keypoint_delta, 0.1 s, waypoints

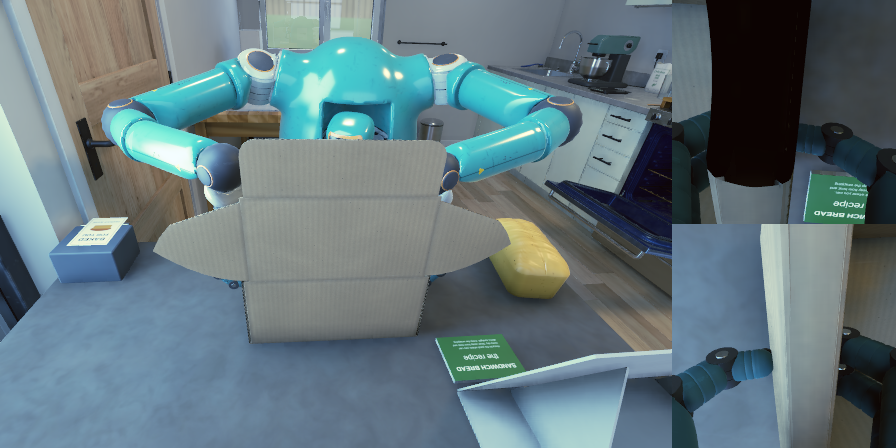R -131 435 510, 13 99 2, 99 -13 10, 10, tips 0 -15 126, 12 13 128, -12 13 128. L 155 446 532, -5 100 -1, 99 6 10, 4, tips 0 10 128, 12 -11 130, -12 -12 130. Base. Camera 498, 2 50 86, 100 -4 0

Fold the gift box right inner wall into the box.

R494500500527498502506498500t500509496i500494497m500494497 L499502500496500500505501501t500490493i500511494m500511494 B499500500
